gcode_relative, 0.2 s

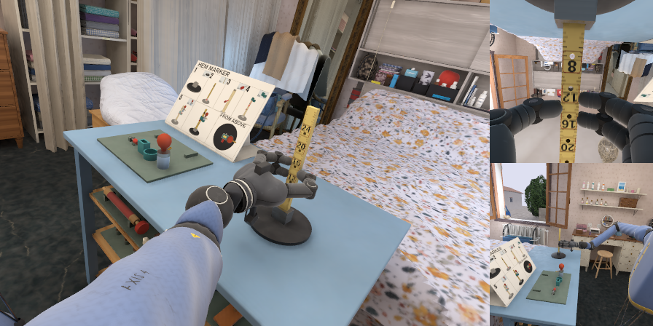R 882 -211 155, 92 38 0, -38 92 1, 19, tips 0 -24 158, 15 18 160, -15 18 160. Base. Camera 487 -648 422, 46 78 -43, 89 -43 18

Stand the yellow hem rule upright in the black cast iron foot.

G91 G1 X0.1 Y0.0 Z-4.0 A0.0 B0.0 C0.0 S4.6
